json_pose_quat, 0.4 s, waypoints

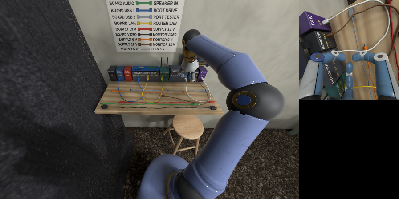R 576 -100 100, 29 -29 -91, -59 70 -41, 17, tips 0 -16 133, 14 8 132, -14 8 133. Base. Head 0 44. Camera 22 151 439, 72 0 -69, 0 -100 0
{"arm": {"position": [0.576, -0.100, 0.100], "rotation": [0.086, -0.339, 0.917, -0.190], "gripper": 0.017, "thumb": [0.000, -0.016, 0.133], "index": [0.014, 0.008, 0.132], "middle": [-0.014, 0.008, 0.133]}, "base": [0.000, 0.000, 0.000], "head": [-0.001, 0.767]}

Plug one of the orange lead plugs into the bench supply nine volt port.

{"arm": {"position": [0.562, -0.048, 0.094], "rotation": [0.015, -0.091, 0.966, -0.242], "index": [0.015, 0.008, 0.132], "middle": [-0.014, 0.008, 0.132]}}
